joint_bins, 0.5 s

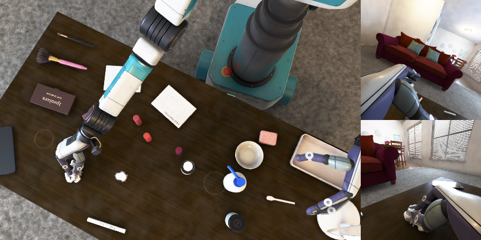R joints 25 14 16 50 -25 -12 87, 613 -464 24, 63 15 -77, 37 -92 13, 1, tips 15 36 123, 24 54 121, 6 50 124, -9 32 78, -18 33 71. L joints -10 23 3 135 42 -38 52, 462 138 344, 39 -82 -41, -92 -38 -11, 93, tips 15 10 122, 21 -103 119, 4 -105 123, -13 -106 119, -28 -101 98. Torso joints 219. Camera 550 -119 1043, -19 -7 -98, -31 95 0

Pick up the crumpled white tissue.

127 128 127 129 129 127 128 0 130 145 120 126 120 125 127 121 123 128 127 126 128 127 126 128 128 128 128 128 128 128 255 128 128 128 128 128 128 128 128 128 128 128 128 128 128 128 128
